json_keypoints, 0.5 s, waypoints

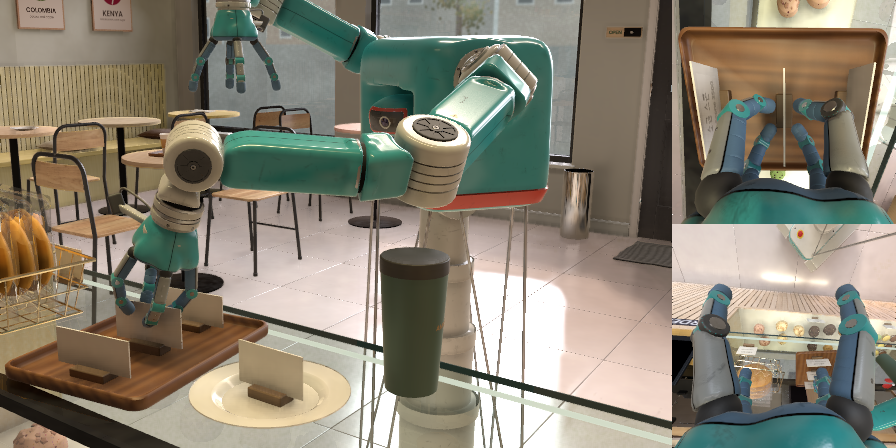R 418 31 1176, 0 0 -100, 0 100 0, 126, tips 0 -73 123, 72 0 123, 0 72 123, -72 0 123. L 592 452 920, 28 -24 -93, 3 -96 26, 31, tips 0 22 123, 22 0 123, 0 -22 123, -22 0 123. Camera 607 1410 1242, -25 -94 -22, -97 26 1
{"right": {"points": [418.3, 31.5, 1296.4, 418.0, -41.6, 1176.4, 418.1, 104.5, 1176.4], "thumb": [0.0, -72.5, 123.2], "index": [72.4, 0.0, 123.3], "middle": [0.0, 72.4, 123.3], "ring": [-72.4, 0.0, 123.3]}, "left": {"points": [558.4, 480.9, 1031.7, 592.4, 427.0, 926.9, 591.1, 476.1, 913.6], "thumb": [0.0, 22.5, 123.0], "index": [21.9, 0.0, 122.9], "middle": [0.0, -21.8, 122.8], "ring": [-21.9, 0.0, 122.8]}}

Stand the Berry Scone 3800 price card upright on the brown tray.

{"right": {"points": [417.8, 31.5, 1296.6, 417.6, -41.5, 1176.6, 417.8, 104.6, 1176.6]}, "left": {"points": [537.2, 484.7, 1098.1, 571.6, 422.6, 995.5, 569.8, 488.1, 977.7], "thumb": [0.0, 29.6, 123.1], "index": [29.7, 0.0, 123.0], "middle": [0.0, -29.6, 122.9], "ring": [-29.7, 0.0, 122.9]}}
